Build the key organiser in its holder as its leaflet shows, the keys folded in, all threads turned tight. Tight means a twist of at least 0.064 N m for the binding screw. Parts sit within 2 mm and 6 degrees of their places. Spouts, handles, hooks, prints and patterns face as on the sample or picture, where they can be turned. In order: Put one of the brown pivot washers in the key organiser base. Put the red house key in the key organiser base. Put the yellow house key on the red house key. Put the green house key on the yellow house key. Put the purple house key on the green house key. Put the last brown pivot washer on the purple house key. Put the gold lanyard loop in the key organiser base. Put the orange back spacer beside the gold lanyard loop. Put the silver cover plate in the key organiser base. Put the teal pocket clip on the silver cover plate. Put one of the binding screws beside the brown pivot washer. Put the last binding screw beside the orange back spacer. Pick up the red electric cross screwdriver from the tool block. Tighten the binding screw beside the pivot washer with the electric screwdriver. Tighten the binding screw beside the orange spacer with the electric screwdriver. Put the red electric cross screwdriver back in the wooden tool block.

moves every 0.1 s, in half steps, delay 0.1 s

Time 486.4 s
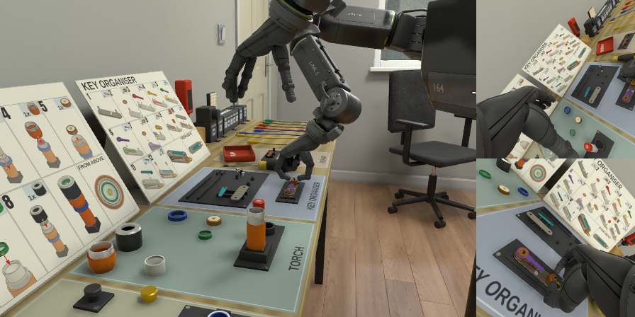C516 R532572458500600500404500529009t514523590i515552592m506537556r492535550l482535545e543480507 L510516403500600500580500440081t513510603i518411604m503410605r489410602l476412586e583461338

Rm500500505
Rm500500504r500499503l500500502
hold
Rl500500501
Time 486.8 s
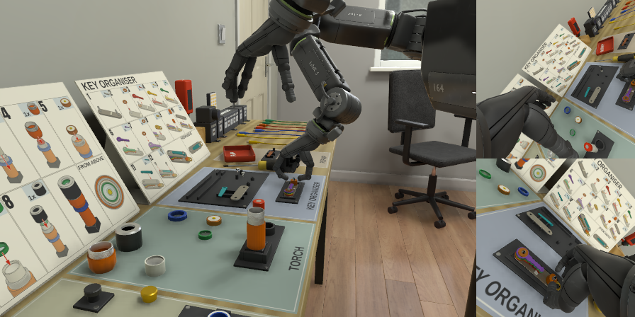C516 R532572458500600500404500529011t514523590i514556592m506537562r492533555l482534549e543480507 L510516403500600500580500440081t513510603i518411604m503410605r489410602l476412586e583461338

Ri500499499r500500501l500500501
Rr500500501
Rl501499501
R501496501t500497500i500503500
R500486500
R496472499e506476500
R477468489
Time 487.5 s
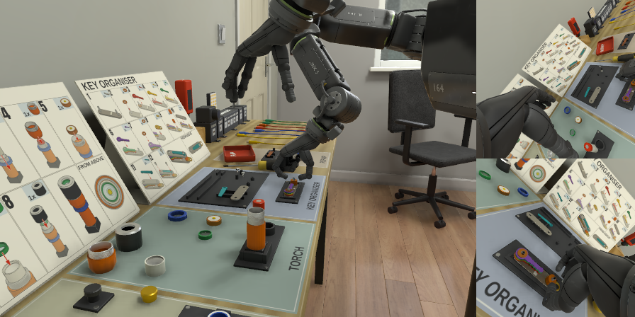C516 R532571458500600500404500529014t514521590i514558591m506537562r492533555l483533550e543479507 L510516403500600500580500440081t513510603i518411604m503410605r489410602l476412586e583461338

R455470477
R422480462
R395488449e494498463
R380494442e490512450
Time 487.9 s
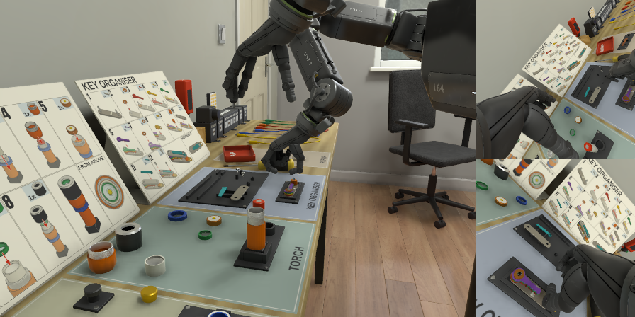C516 R523567454500600500404500529015t514520590i514558591m506537562r492533555l483533550e543476506 L510516403500600500580500440081t513510603i518411604m503410605r489410602l476412586e583461338

R380496442e490516448
R398500449e490524453
R422504462e493524462
R452510477e494526477
